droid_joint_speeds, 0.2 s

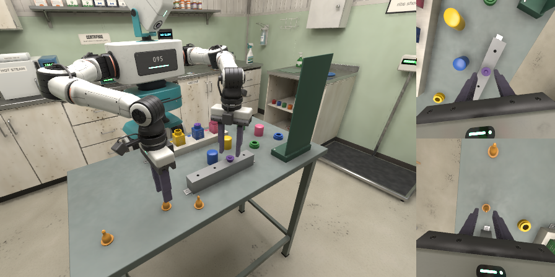R joints 92 34 -102 64 -84 81 -56, 586 -269 67, 0 0 -100, -100 8 0, 42. L joints 94 -7 -105 34 -74 83 -25, 599 1 98, 1 -2 -100, 91 42 0, 50. Torso joints 378. Base. Camera 1004 -437 485, -67 56 -49, 65 76 -3

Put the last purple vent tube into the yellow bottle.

[0.00, 0.01, 0.00, 0.01, -0.01, 0.00, 0.01, 0.67, -0.01, 0.01, 0.00, 0.01, 0.00, -0.02, 0.00, 0.61, 0.000, 0.000, 0.000, 0.00]
